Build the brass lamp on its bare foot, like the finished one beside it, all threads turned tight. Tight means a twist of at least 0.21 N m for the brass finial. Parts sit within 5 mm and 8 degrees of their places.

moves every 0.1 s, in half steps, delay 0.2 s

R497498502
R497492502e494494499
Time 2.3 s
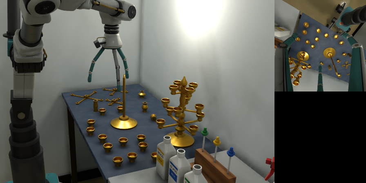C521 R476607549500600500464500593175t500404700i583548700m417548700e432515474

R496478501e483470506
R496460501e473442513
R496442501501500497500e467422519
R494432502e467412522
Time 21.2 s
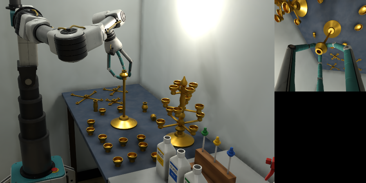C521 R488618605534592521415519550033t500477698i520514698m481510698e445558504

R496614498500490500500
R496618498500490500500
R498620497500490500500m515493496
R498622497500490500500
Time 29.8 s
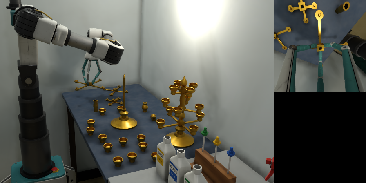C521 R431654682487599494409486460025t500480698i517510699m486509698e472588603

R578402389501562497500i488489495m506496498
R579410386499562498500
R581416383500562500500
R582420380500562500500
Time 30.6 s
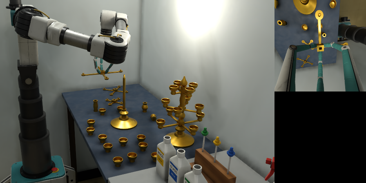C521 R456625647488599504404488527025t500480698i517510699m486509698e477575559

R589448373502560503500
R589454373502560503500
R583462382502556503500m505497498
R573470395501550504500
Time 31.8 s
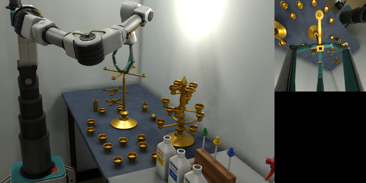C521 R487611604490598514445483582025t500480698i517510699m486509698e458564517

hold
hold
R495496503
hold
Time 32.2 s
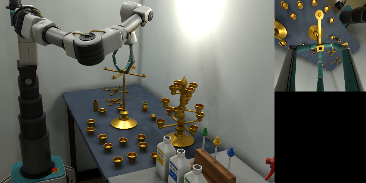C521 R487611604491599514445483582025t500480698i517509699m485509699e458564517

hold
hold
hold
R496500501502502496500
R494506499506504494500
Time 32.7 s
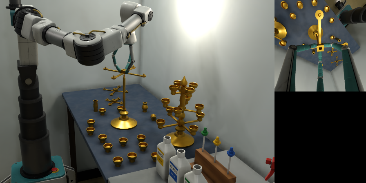C521 R487611605491599514445483582025t500480698i517509699m485509699e458564517

R493512497507506493500
R496514498504504495500
R497510499
hold
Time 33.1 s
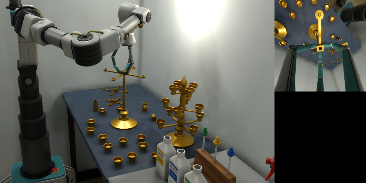C521 R487613604494598517446482582025t500480698i517509699m485509699e456565515

hold
hold
R496496501
hold
R497498502
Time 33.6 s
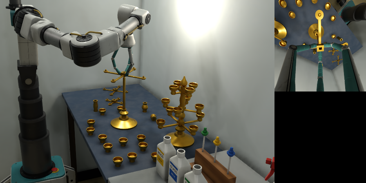C521 R487614604494598517446482583025t500480698i517509699m485509699e456565514

R497504502
R497512502497500499500
R497518502
R497522502496500501500
R498528501496498501500
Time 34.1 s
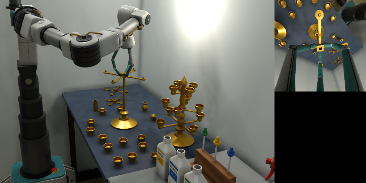C521 R487616604494598517446483583025t500480698i517509699m485509699e456565514

R498536501497492499500e496506498
R498546501497486499500e495508496
R497552499500482500500e491512494
R496554501500482500500e492514495
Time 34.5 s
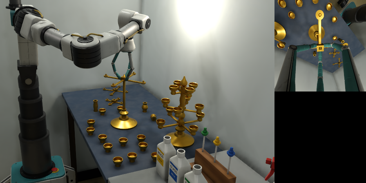C521 R487621604494599515445484582025t500480698i517509699m485509699e456567515

R498550501500482500500e494510494
R497534499e494508494
Rt501509497i490487495m505499498
R498506501
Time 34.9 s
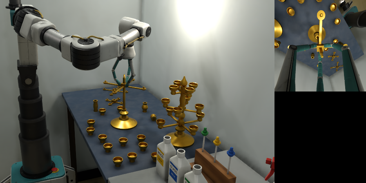C521 R487629604492599514437484576025t500480698i516510699m484508699e455568515

hold
hold
hold
Rt501510497m506499499
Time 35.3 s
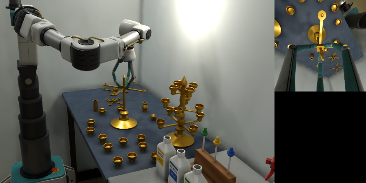C521 R487631604492599514436484575025t500480698i516510699m484508698e455569515

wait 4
R498522501500510500500t501508498i491487495m505500498
R497548499504520502500i492488496m505500499
R499572498508522509500t501507498i492489496m504500499
R502584496514514515500
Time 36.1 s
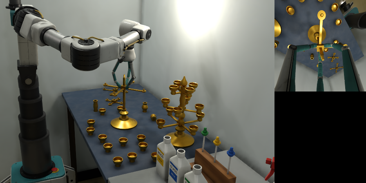C521 R487632604492599514437484576025t500481698i517510699m485509698e455569514

R502584496515506516500i492490496m503499499
R502584496514502515500
R501580497509502511500t501507499
R499576498506500506500i492491497
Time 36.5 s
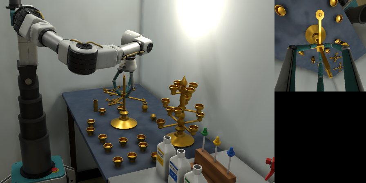C521 R487644604488597520445476580026t500480698i518510699m486510699e452573512

R497558499m502498500
R497542499t500505499i494493498m501499500
R497522502t500501500i498497499
R497510502t500499500i501500500m500500499
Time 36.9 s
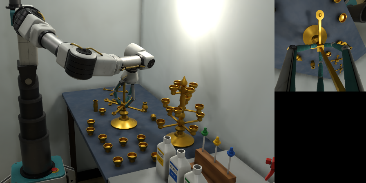C521 R487656604483595524446470579026t500480699i518510699m485510699e451577512

Ri501500499m499501499
Rt500498500i502501500m498501500
Rt500498500i502501500m498501500
Rt500495500i504502500m494503501
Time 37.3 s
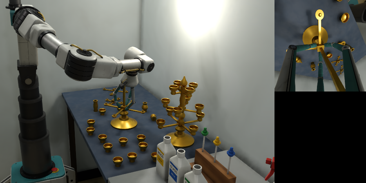C521 R487659604483595525446470579029t500479699i519511700m484511698e451578513

Rt500495500m494503501
Rm495502501
R498498501500502500500
Rt500500501m498500500
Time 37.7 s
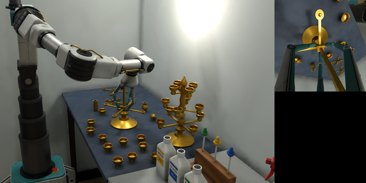C521 R487659604483595525446470579039t500473699i523513699m479514699e451578513

hold
R498496501500500500500
hold
hold
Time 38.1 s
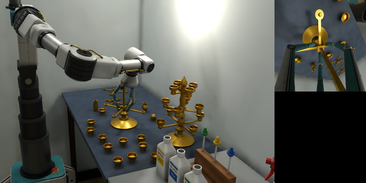C521 R487659604483595525447470579042t500472700i524513699m476514700e451578513

hold
R501472494
R507448488t500498500i502502500m498501500
R517424479499496498500t500494500i506503500m495503500
R526414471499490496500i505503500
R548402459499478491500
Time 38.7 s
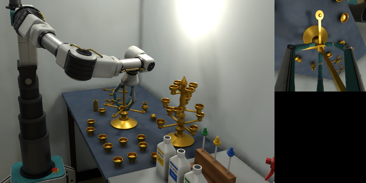C521 R488656603483595525447470579044t500472700i524514699m475515700e450577512

R566394452500466488500
R581384449500456486500
R587380450499452484500
R592376461499450484500
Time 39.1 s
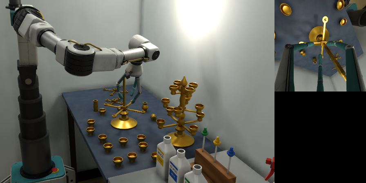C521 R494642597484596523438472574054t500466700i529517699m471517700e451572511

R590378477496450483500e545466543
R577398519496448483500e558472563
R555428567496448483500e566478579
R516478604496448486500
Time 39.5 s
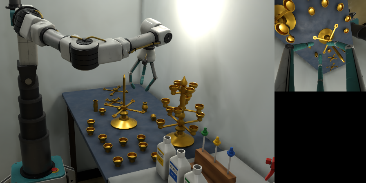C521 R509624590487597519419478554055t500466700i529517699m471517700e456567515

R483522624496448486500
R456558627496450486500
R438578621496450486500
R428592614496450486500
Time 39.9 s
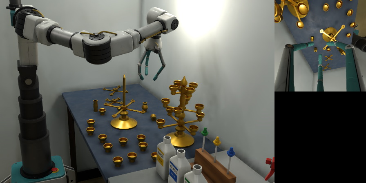C521 R515618602489598514406486529055t500466700i529517699m471517700e465566527

R424600607497448488500
R421606599495448489500
R419610591496448491500
R416614584495448492500
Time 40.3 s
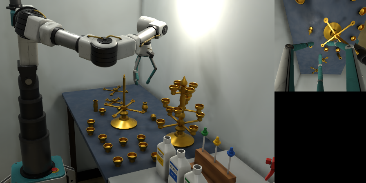C521 R506631620494599509400493503055t500466700i529517699m471517700e470572536

R413618576495448492500
R413620564495448492500
R416618555495450492500
R427604538494458494500
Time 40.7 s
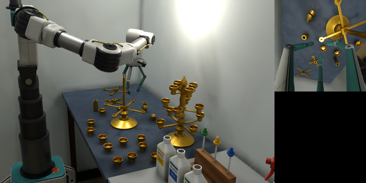C521 R494650634496600504403498474055t500466700i529517699m471517700e472580546

R441582527495468496500
R462552515498480497500
hold
hold
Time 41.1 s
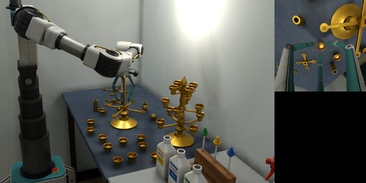C521 R483667641499600500412499452055t500466700i529517699m471517700e471588553

hold
hold
hold
hold
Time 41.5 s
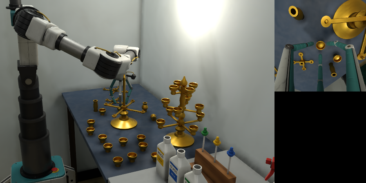C521 R480671641500600500415500448055t500466700i529517699m471517700e471590554

R498522501
R497542499t500504500i498499500m503498500
R497544499t500506500i496497500m504497500
R497528499t500506500m504497500
R498512501500500500500t500505500i496498500m505497500
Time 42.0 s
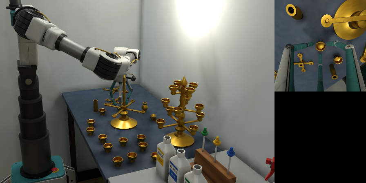C521 R480674641500600500415500448051t500469700i528516699m473516700e471591554

Ri496498500m504498500
Rt500505499i495497499m505497499
Rt500503500i499499500m502499500
Rt500502500i498499500m502499500
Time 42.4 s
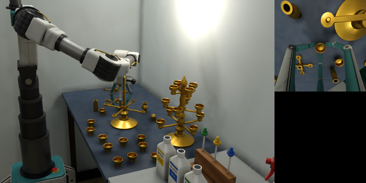C521 R480677641500600500415500448038t500475700i523513699m478513700e470592554

Rt500505498i493496498m507496498
Rt500510497i487493496m513493496
R498494501t500510497i486492496m514492496
R498476501m514492495
R498456501i487493496
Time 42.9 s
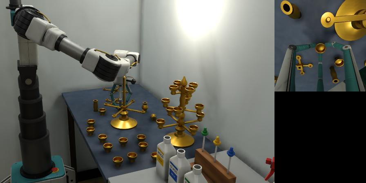C521 R480677641500600500415500448033t500478699i521512699m480512699e470592554

R498438501
R497432502t500510497m513492496
R496446501
hold
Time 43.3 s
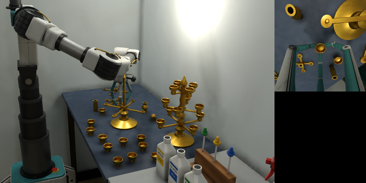C521 R480672641500600500415500448033t500478699i520511699m480512699e471590553

hold
hold
hold
hold
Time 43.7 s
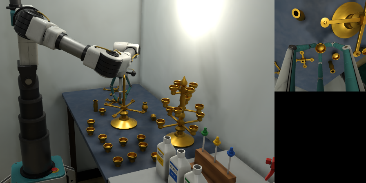C521 R480666641500600500415500448032t500479699i520512699m480512699e471588553

R510466493
R524434482
R553408461500502500500
R575404444
R583426436
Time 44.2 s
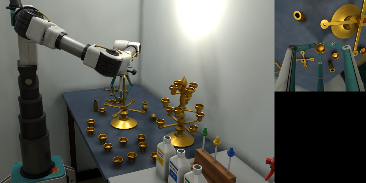C521 R482662640500600500415500448032t500479699i520512699m480512699e472586552

R577450442500502500500
R550474460
hold
hold
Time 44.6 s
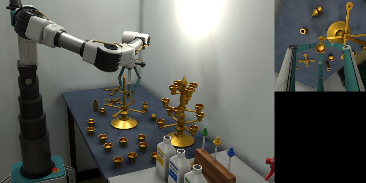C521 R494650631499600500414500449032t500479699i520512699m480512699e472579545

hold
hold
hold
hold
hold
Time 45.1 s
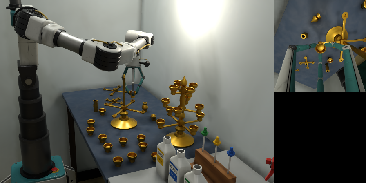C521 R497649628500600500414500449032t500479699i520512699m480512699e471578544

R497498502t500509498i486494496m513491496
hold
hold
R497512502
R497524502
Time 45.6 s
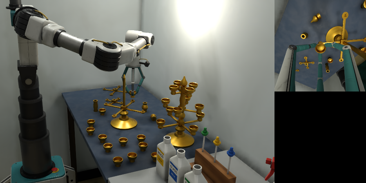C521 R497649629500600500414500449033t500478699i520512699m480511699e471578544

R498532501
R498532501t500507498i491495497m511494496
R498522501t500502499i497498499m504498499
Rt500499500i501500500m499500500
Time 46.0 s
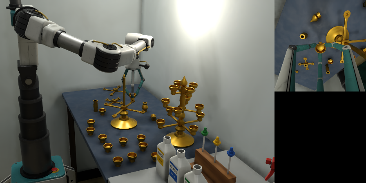C521 R497653629499600500414500449033t500478699i520512699m480511699e471579544

Rt500499500i501501500m499500500
Rt500499500i501501500m498501500
Rt500498500i502501500m498501500
R497498499t500494500i505503500m496503500
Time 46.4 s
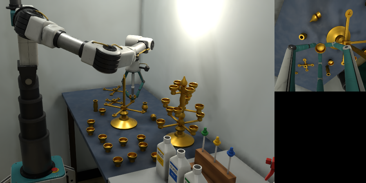C521 R497655629500600500414500449036t500476699i521513699m478512699e471581544

Rt500492500i506503500m494504500
Rt500494500i505502500
Rt500497500
hold
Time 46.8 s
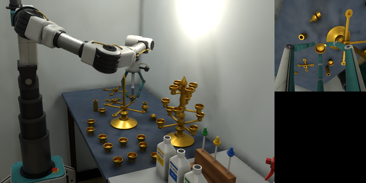C521 R497655628500600500414500449050t500469699i527516699m472516700e471581544

hold
R495472503t500499500i501501500
R486448507
R450438516e505474497
R409444519
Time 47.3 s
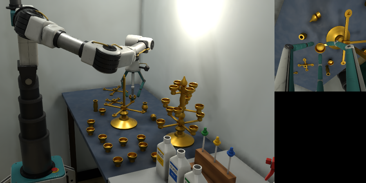C521 R497654629500600500414500449054t500467699i529517699m471516700e471580544

R375458498
R356472470
R354486438
R359496415
